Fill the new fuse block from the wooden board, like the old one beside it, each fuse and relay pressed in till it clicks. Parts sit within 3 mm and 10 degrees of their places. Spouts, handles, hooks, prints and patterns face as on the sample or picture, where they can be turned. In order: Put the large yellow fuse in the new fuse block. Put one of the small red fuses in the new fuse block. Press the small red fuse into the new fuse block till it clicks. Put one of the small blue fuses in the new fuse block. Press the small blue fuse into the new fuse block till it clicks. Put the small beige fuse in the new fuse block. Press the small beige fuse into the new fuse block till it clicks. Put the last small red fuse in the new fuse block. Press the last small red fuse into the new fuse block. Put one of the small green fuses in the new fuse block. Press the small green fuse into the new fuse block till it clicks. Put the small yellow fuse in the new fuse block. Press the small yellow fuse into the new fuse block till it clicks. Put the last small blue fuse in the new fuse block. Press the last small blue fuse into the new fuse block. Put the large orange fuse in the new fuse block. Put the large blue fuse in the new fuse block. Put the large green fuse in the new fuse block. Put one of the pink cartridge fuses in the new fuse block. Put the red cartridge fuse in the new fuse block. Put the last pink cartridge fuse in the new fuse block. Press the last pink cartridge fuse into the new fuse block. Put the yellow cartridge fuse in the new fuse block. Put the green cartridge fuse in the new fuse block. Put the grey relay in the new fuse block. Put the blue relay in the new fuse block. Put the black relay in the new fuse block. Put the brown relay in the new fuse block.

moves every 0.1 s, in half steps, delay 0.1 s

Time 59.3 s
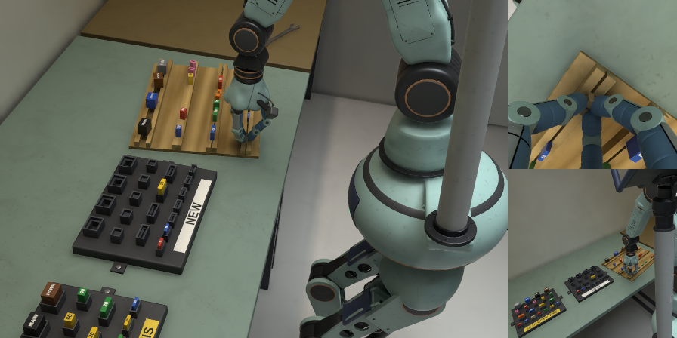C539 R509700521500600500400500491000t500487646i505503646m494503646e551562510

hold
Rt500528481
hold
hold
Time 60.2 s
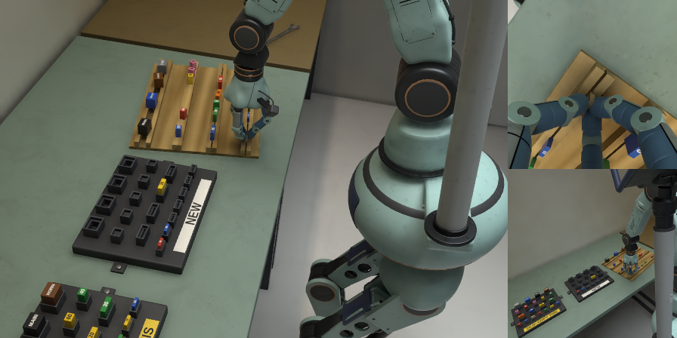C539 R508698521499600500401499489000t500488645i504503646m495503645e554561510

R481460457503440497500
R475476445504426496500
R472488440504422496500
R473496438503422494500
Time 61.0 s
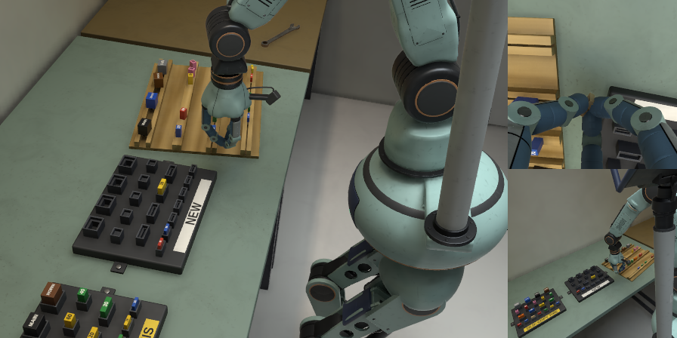C539 R498689498501600506458506410000t500488645i504503646m495503645e554560501

R472500440500420492500
R472500437500420492500
R472502437501420490500
R472500440501422490500
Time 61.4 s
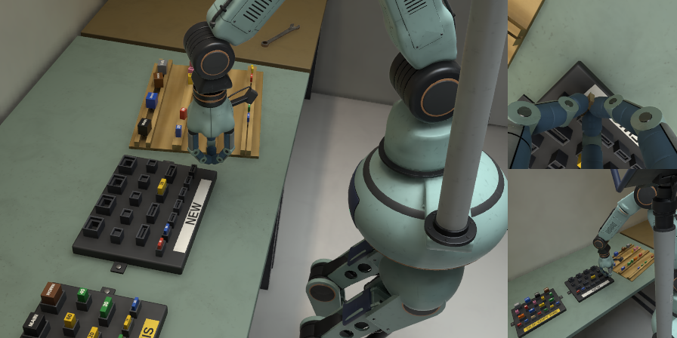C539 R492689483503599510526509404000t500488645i504503646m495503645e547565494

R472500440500422492500
R473500441500422489500
R472500440500422489500
R472502440498424487500
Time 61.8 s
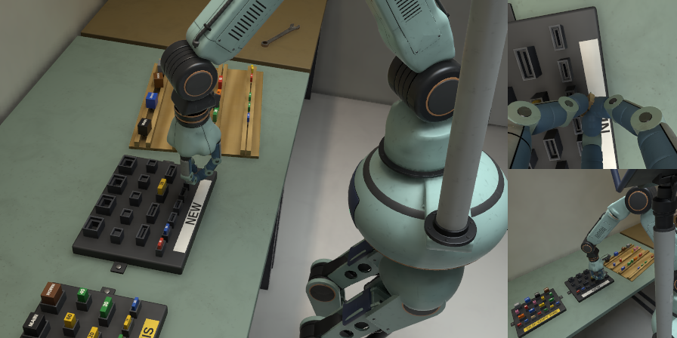C539 R486689471505599513571506430000t500488645i504503646m495503645e542568489

R473504438498428487500
R475510443498442490500
R478516454500464494500
R485518469500484497500
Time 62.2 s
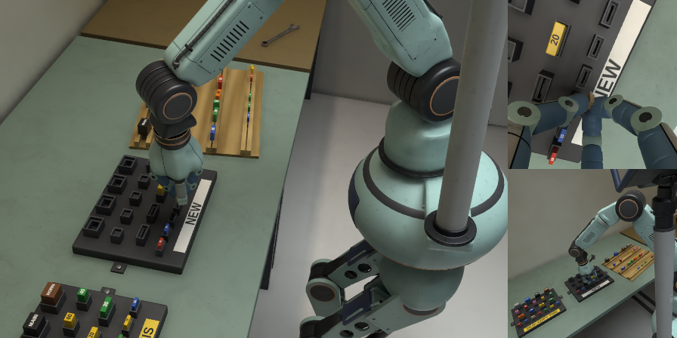C539 R480690457506599516598498478000t500488645i504503646m495503645e535575479

R494514486
R497508497499500501500
hold
R501500501
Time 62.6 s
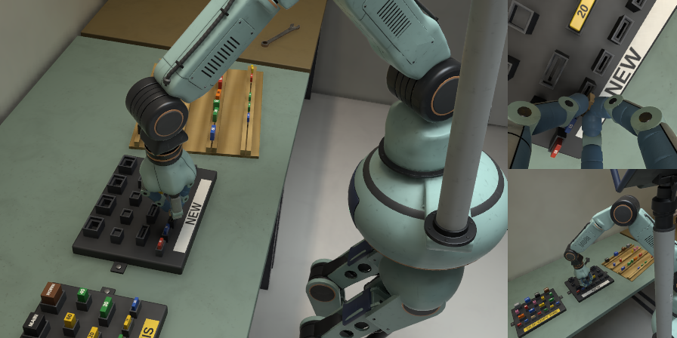C539 R479693454506598516598497482000t500488645i504503646m495503645e534577478

hold
hold
R500508500500498500500
R500516503
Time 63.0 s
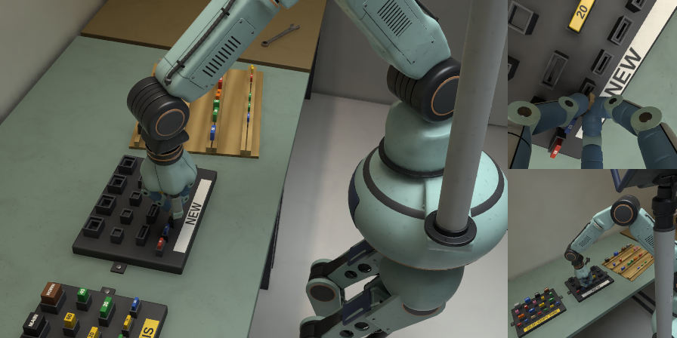C539 R479693454506599516598497482000t500488645i504503646m495503645e534577478

R499516501
R499510499
R500504494
R498502493
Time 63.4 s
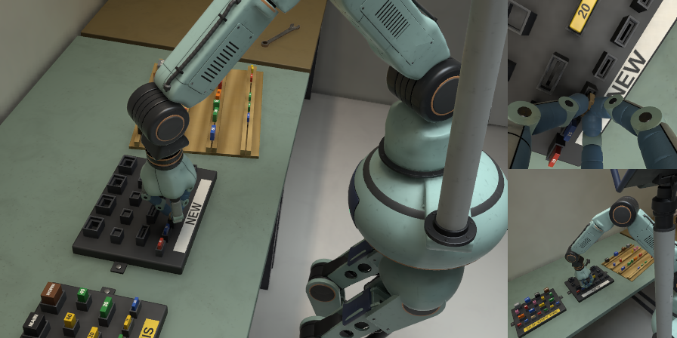C539 R479696454506599516599497483000t500488645i504503646m495503645e533578478

R500506500487500502500
R502508507475500503500
R504510510476500505500
R503514508483500503500
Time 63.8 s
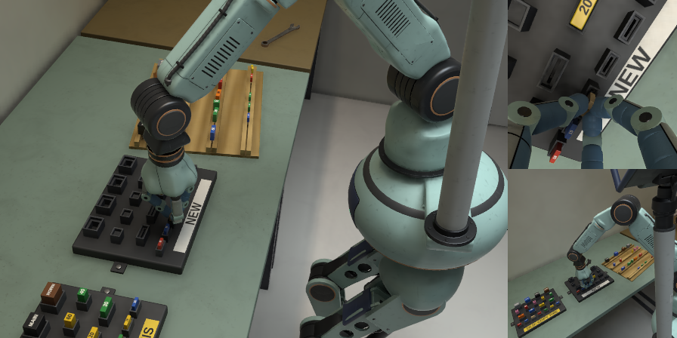C539 R479696454504600507599497483000t500488645i504503645m495503645e533576480

hold
R501510501497500500500
hold
hold
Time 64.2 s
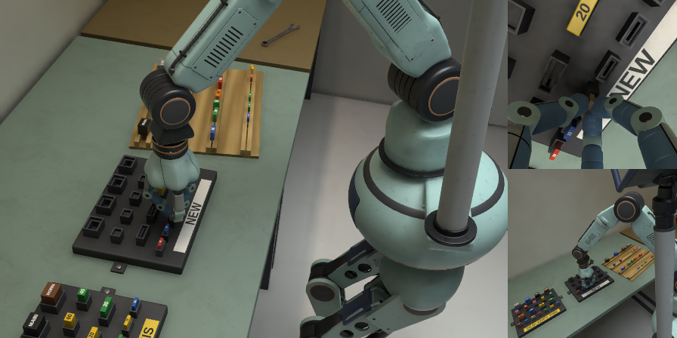C539 R479697455502600500599498484000t500488645i504503645m495503645e534575483

R501516501
R501520501
R500514500t500527482
R500506500
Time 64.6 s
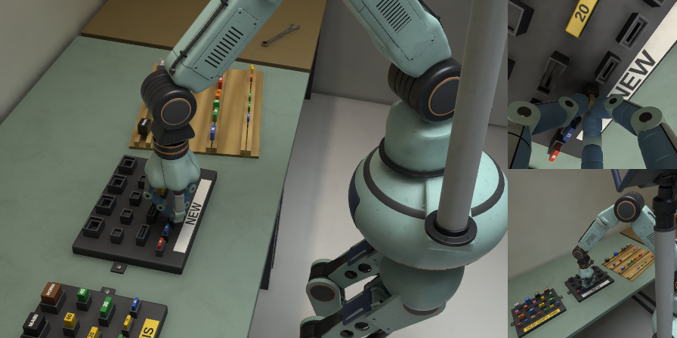C539 R479697455502600499599498484000t500488645i504503645m495503645e534575483

R500500500
R500498500
Rt500528481i467480466
hold
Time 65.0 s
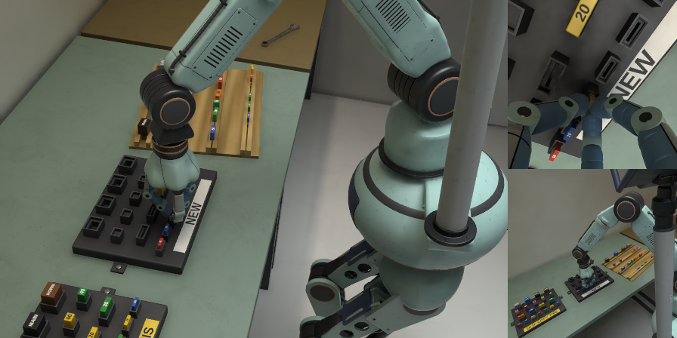C539 R479697455503600500599497484000t500488645i504503645m495503645e534575483

hold
Rt500495499i498498497m501500498
Rt500488498i508504501m494504501
Rt500490496i507504501
R500498500t500488498
Rt500498502i503502501
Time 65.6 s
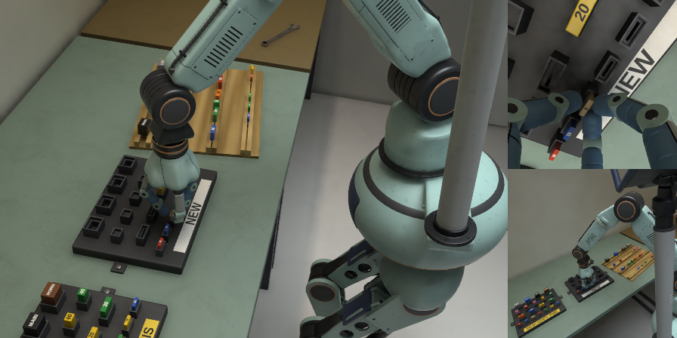C539 R479697455503600500599497484014t500478642i510506646m490506646e534575483

Rt500501504
hold
Rt500502502
hold
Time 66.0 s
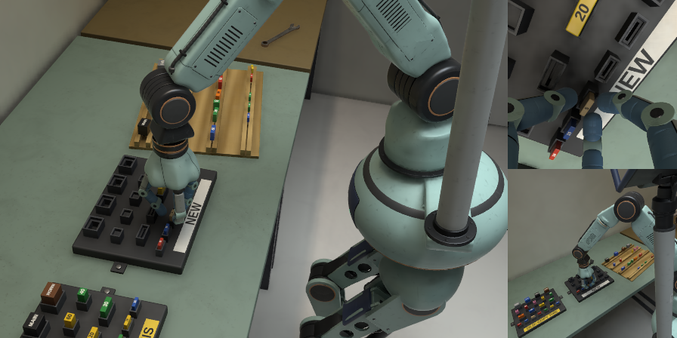C539 R479697455503600500599497484017t500477646i512507647m489507646e535575483

hold
hold
R500486500500500503500t500506500i498498500m502499500
R500474500500500506500t500506499i497498498m503498499
R496478502500502506500t500512494i484491490m515491491
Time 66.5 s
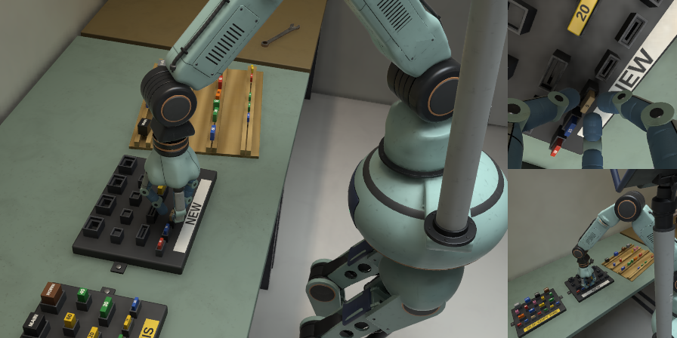C539 R479694455501600500599499484012t500482646i510506646m490506646e537573484

R490488502t500505500i499499500m501499500
R487498502m498501502
R492504500t500498503
R497512500t500502501
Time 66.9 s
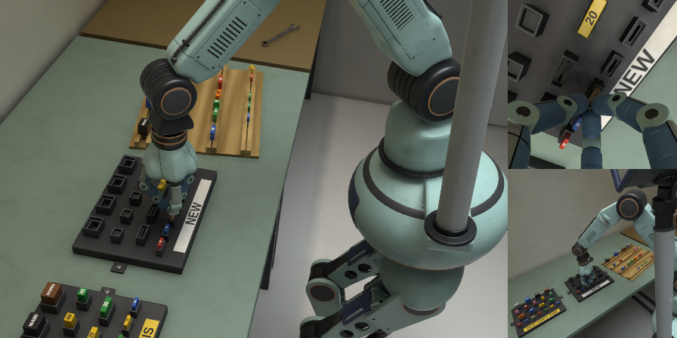C539 R477693455499600500599500483006t500486646i509504646m491504646e536573484

R500516500t500510495i487493492m513493492
R500516500t500503500i500501500m500501500
R500514500t500506497i491496495m509495495
R500512500t500499500i498500500m501500500
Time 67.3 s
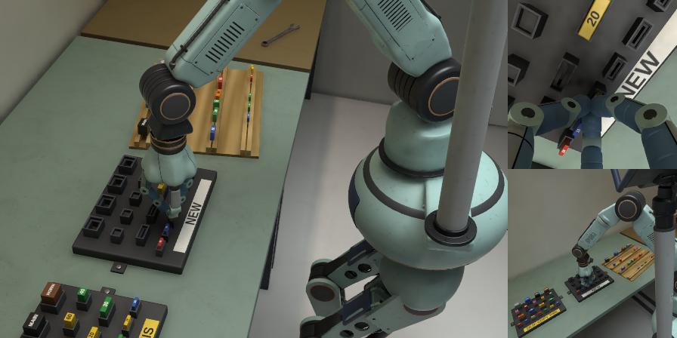C539 R477695455499600500599501483000t500490645i506503644m494503644e535574483

Ri498500500
R500504500i499501501m500501501
R500496500t500501500
R500492500t500504498i496499498m504499498
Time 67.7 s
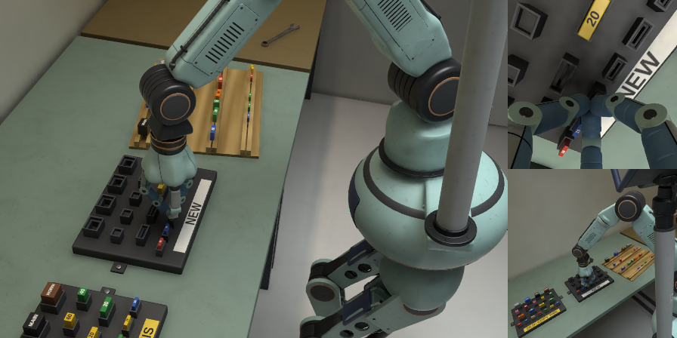C539 R477695455500600500599500483001t500489645i507503645m493503645e535574484

R500490500t500510495i487493492m513493492
R500492500t500500501i499500499m501500499
Rt500500501i499500500m501500500
Rt500499500i500501500
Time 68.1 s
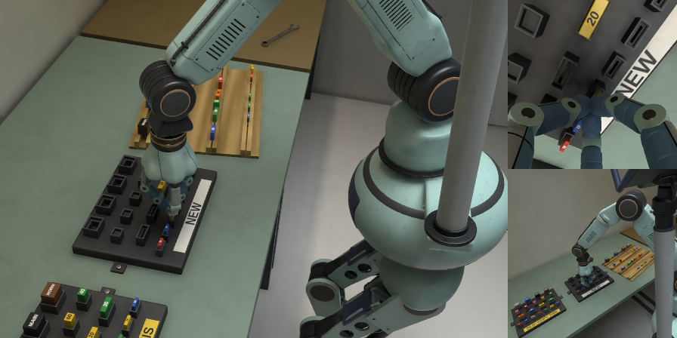C539 R477693455499600500599501483001t500490646i507503645m493503645e536573484

Rt500500501i503502502m497502502
Rt500488501i505504501m495503501
Rt500487501
hold
Rt500496500
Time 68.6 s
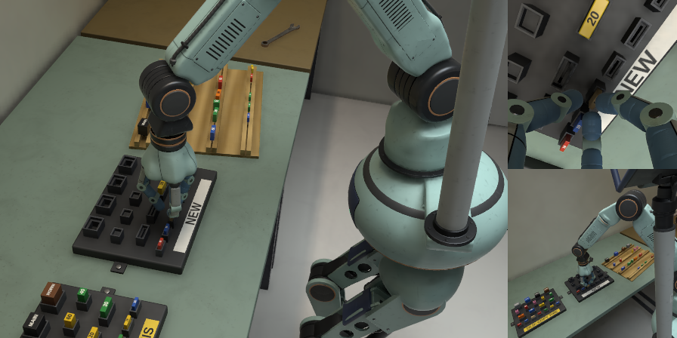C539 R477693455499600500599501483016t500478647i511507646m489506646e536573484

hold
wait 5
R500494500
R500486503
R503474514
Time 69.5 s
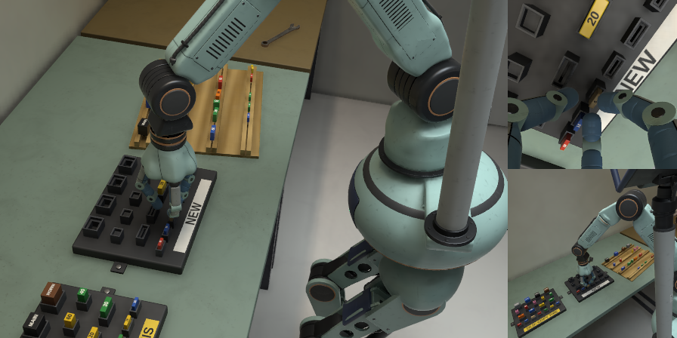C539 R477692455499600500599501483018t500477647i512507646m488506646e537573484

R509466531500506500500
R517472560500524500500
R523486586500542500500
R526496594500556500500
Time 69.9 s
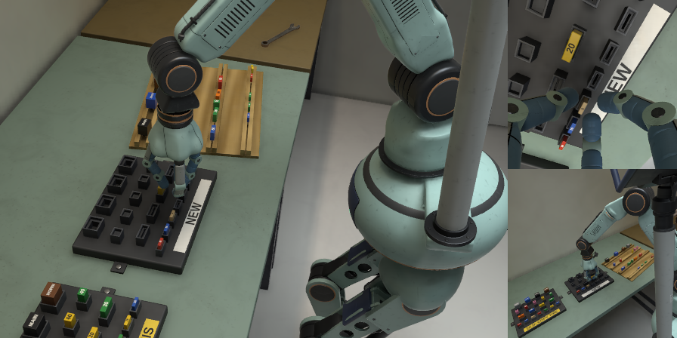C539 R479686465499600500596501471018t500477647i512507646m488506646e541569489

R526498594501564499500
R525500593501568499500
R525500593501568499500
R523500591500568500500
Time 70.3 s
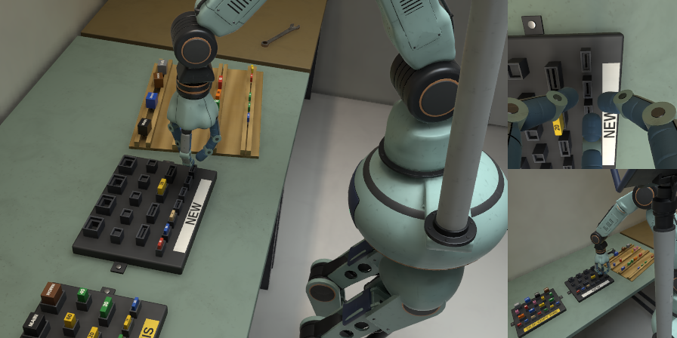C539 R485686489499600499566500425018t500477647i512507646m488506646e548563499

R523500591500568500500
R525500593501568499500
R526500594501568499500
R525500593501566499500
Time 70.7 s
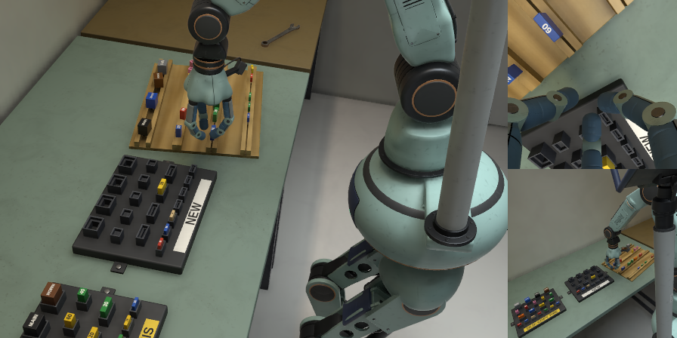C539 R490686507499600499525499403018t500477647i512507646m488506646e551562504

R525500593501568499500
R523500591501568499500
R525500593503568500500
R525500593503568500500
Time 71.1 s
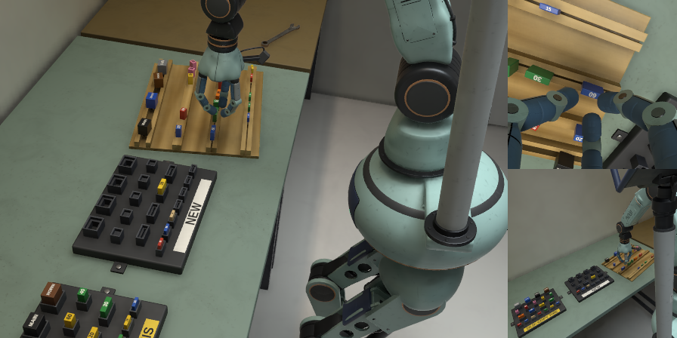C539 R496686530499600499467499406018t500477647i512507646m488506646e554561511

R525500593501568499500
R523500591501568499500
R525500593501568499500
R525500593500568500500
